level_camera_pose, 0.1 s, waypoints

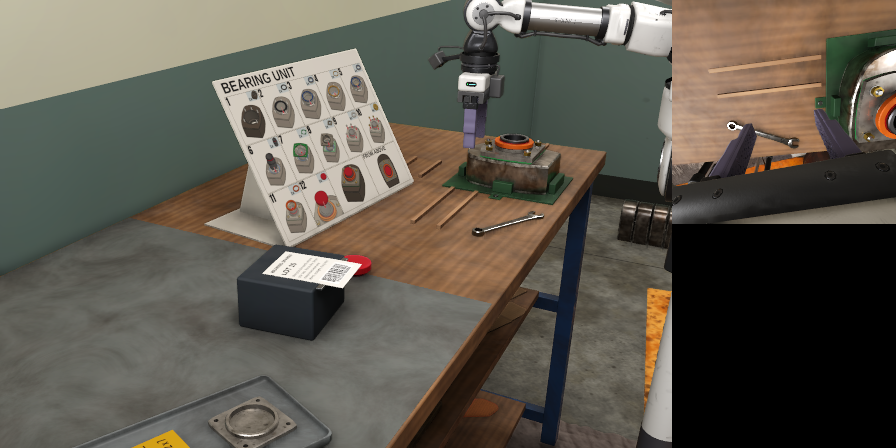R 257 370 1341, 1 100 -1, 38 0 92, 70. Base. Camera 1360, 0 38 93, 100 0 0
R564592585501600499538500592070 B500500500

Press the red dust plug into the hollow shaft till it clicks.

R552592568500600499532501595070
